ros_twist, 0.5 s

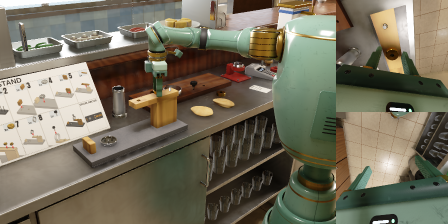R 335 -339 1183, 0 0 -100, 22 98 0, 110. L 20 609 1072, 0 0 -100, -92 -40 0, 50. Base. Camera -1147 356 1557, 89 16 -43, 18 -98 1

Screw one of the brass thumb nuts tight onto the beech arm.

right_twist: {linear: {x: 0.000, y: 0.000, z: 0.000}, angular: {x: 0.00, y: 0.00, z: 0.00}}
right_gripper: {position: 0.110}
left_twist: {linear: {x: -0.001, y: 0.000, z: -0.001}, angular: {x: 0.00, y: 0.00, z: 0.38}}
left_gripper: {position: 0.016}
cmd_vel: {linear: {x: 0.000, y: 0.000}, angular: {z: 0.000}}
